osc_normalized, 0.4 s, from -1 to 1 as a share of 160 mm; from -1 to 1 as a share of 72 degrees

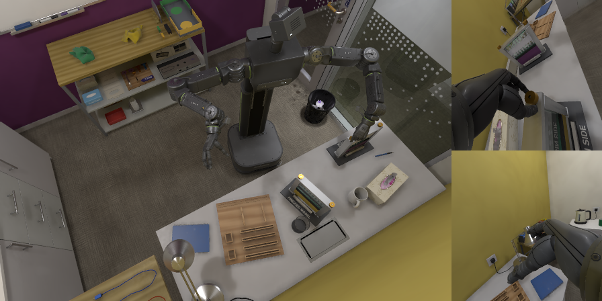R 562 -402 1296, 80 28 -53, 47 -84 27, 81, tips 13 -10 103, 18 89 104, 3 90 105, -11 90 102, -24 88 86. L 468 380 986, -2 2 -100, -70 72 3, 17, tips 13 -20 104, 12 -60 105, 5 -38 53, -9 -36 47, -19 -35 44. Base. Camera 993 -452 2291, -43 8 -90, 23 97 -2

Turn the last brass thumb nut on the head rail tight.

[-0.002, 0.001, 0.001, 0.000, 0.000, 0.000, -1.00, 0.000, 0.000, 0.000, 0.000, 0.000, 0.000, 0.000, 0.000, 0.000, 0.000, 0.000, 0.000, 0.000, 0.000, 0.000, -0.003, -0.004, -0.001, 0.000, -0.001, 0.580, 0.52, 0.000, 0.008, 0.000, 0.000, 0.000, 0.000, 0.000, 0.002, 0.034, 0.001, 0.017, 0.031, -0.003, 0.008, 0.025, 0.000, 0.000, 0.000]
